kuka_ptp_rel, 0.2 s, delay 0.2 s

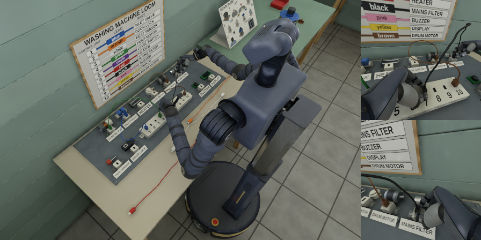R joints 39 13 4 42 58 -59 -18, 679 -225 53, -4 66 -75, 100 4 -2, 3, tips 15 34 124, 17 61 126, 6 45 63, -10 43 56, -22 42 51. L joints 4 12 -27 101 19 -46 46, 505 19 52, 8 -64 -76, -99 -11 -2, 4, tips 17 -34 124, 17 -60 126, 6 -45 63, -10 -43 56, -22 -42 51. Torso joints 783. Base. Camera -162 676 1194, 39 -43 -81, -72 -70 3

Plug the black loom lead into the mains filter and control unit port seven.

R: PTP_REL {A1 -1.25, A2 0.08, A3 0.22, A4 2.86, A5 0.02, A6 -0.37, A7 0.97}
R: GRIP(5.5)
R: SET_thumb({thumb_x -0.1, thumb_y -8.5, thumb_z 2.2})
R: SET_index({index_x -0.8, index_y 9.6, index_z 2.6})
L: PTP_REL {A1 -0.54, A2 0.02, A3 0.30, A4 1.24, A5 -0.41, A6 -0.09, A7 0.27}
L: GRIP(6.9)
L: SET_thumb({thumb_x 0.0, thumb_y 9.4, thumb_z 2.4})
L: SET_index({index_x -0.9, index_y -10.3, index_z 3.1})
